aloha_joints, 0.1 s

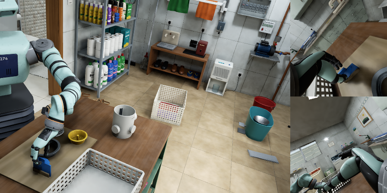R joints 24 48 17 122 -110 43 -132, 519 -247 277, 30 95 -6, 91 -27 30, 81, tips 13 -10 103, 18 89 104, 3 90 105. L joints 83 22 -34 54 -137 87 130, 668 16 80, 0 0 -100, -50 87 0, 24, tips 13 -20 105, 18 -57 106, 4 -58 105. Torso joints 183. Base. Camera 1340 -187 726, -63 62 -47, 63 76 16
[1.444, 0.388, -0.591, 0.943, -2.390, 1.515, 2.270, 0.30, 0.013, -0.020, 0.105, 0.018, -0.057, 0.106, 0.004, -0.058, 0.105, 0.410, 0.836, 0.297, 2.135, -1.914, 0.752, -2.308, 1.00, 0.013, -0.010, 0.103, 0.018, 0.089, 0.104, 0.003, 0.090, 0.105, 0.183, 0.000, 0.000, 0.000]

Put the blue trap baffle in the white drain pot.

[1.433, 0.385, -0.593, 0.946, -2.392, 1.505, 2.272, 0.23, 0.013, -0.025, 0.104, 0.018, -0.052, 0.105, 0.004, -0.055, 0.104, 0.410, 0.835, 0.297, 2.135, -1.914, 0.752, -2.308, 1.00, 0.013, -0.010, 0.103, 0.018, 0.089, 0.104, 0.003, 0.090, 0.105, 0.183, 0.000, 0.000, 0.000]
